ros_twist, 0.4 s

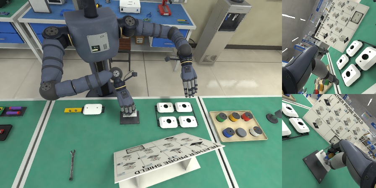R 557 22 87, 21 1 -98, 98 4 21, 9, tips 14 35 124, 21 60 125, 3 59 126, -12 53 122, -27 55 109. L 612 352 178, 42 10 -90, -78 55 -31, 96, tips 15 12 123, 21 -106 124, 4 -106 125, -13 -107 122, -28 -104 102. Camera 900 -137 763, -50 32 -80, 45 89 8

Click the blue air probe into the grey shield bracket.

right_twist: {linear: {x: -0.003, y: -0.001, z: -0.007}, angular: {x: 0.00, y: 0.01, z: 0.00}}
right_gripper: {position: 0.000}
right_thumb: {thumb_x: 0.000, thumb_y: 0.000, thumb_z: 0.000}
right_index: {index_x: 0.000, index_y: 0.000, index_z: 0.000}
right_middle: {middle_x: 0.000, middle_y: 0.000, middle_z: 0.000}
right_ring: {ring_x: 0.000, ring_y: 0.000, ring_z: 0.000}
right_little: {little_x: 0.000, little_y: 0.000, little_z: 0.000}
left_twist: {linear: {x: 0.000, y: 0.000, z: 0.000}, angular: {x: 0.00, y: 0.00, z: 0.00}}
left_gripper: {position: 0.096}
left_thumb: {thumb_x: 0.000, thumb_y: 0.000, thumb_z: 0.000}
left_index: {index_x: 0.000, index_y: 0.000, index_z: 0.000}
left_middle: {middle_x: 0.000, middle_y: 0.000, middle_z: 0.000}
left_ring: {ring_x: 0.000, ring_y: 0.000, ring_z: 0.000}
left_little: {little_x: 0.000, little_y: 0.000, little_z: 0.000}
